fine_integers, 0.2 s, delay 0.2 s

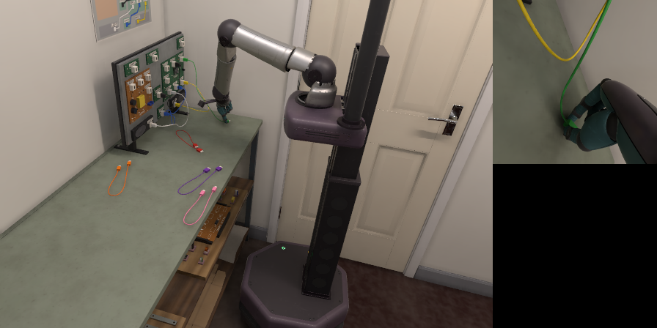R 465 -390 866, -28 -16 -95, 41 -91 3, 0, tips 15 34 125, 16 56 126, 6 44 69, -10 41 61, -21 40 55. Base. Camera 120 1258 1667, 11 -84 -53, -98 -17 7
46491,-39027,86582,29388,6195,-4749,27,1506,3447,12465,1611,5564,12618,641,4384,6860,-994,4111,6130,-2112,4043,5547,0,0,0

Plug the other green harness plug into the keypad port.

46553,-38689,86399,26812,9630,-6887,0,1564,3861,12369,1711,4853,12410,642,4385,6872,-1007,4077,6050,-2068,4049,5556,1,-1,-2
